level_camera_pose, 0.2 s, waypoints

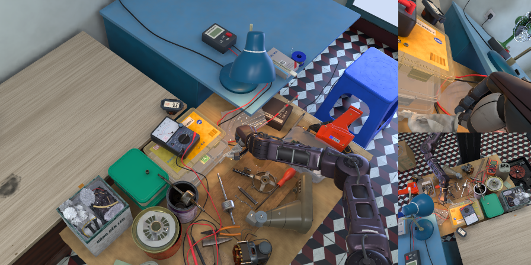R 186 1166 729, -5 98 17, -28 -18 94, 0, tips 11 38 103, 17 45 106, 3 45 104, -10 40 102, -24 42 92. Camera 1244, 3 84 55, 100 -4 0
R547792432495598517472482594000t500500500i500500500m500500500r500500500l500500500

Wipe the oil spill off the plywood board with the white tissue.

R542788431495598517472483594001t503509496i499491497m500498499
